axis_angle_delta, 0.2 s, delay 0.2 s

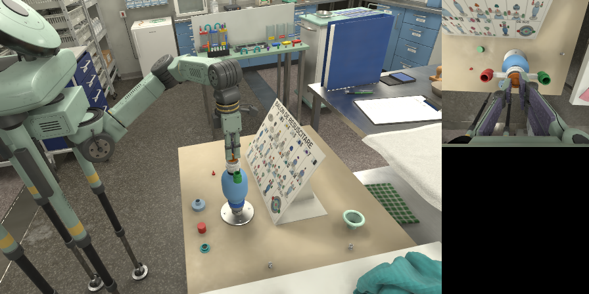R 677 -185 274, 0 0 -100, 4 -100 0, 14. Base. Camera 575 -864 767, 8 82 -57, 98 -17 -10

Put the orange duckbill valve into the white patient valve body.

position: 0.1 0.1 -0.3; rotation: -0.46 -0.26 -0.85 0.1; gripper: 1.0
base: 0.0 0.0 0.0
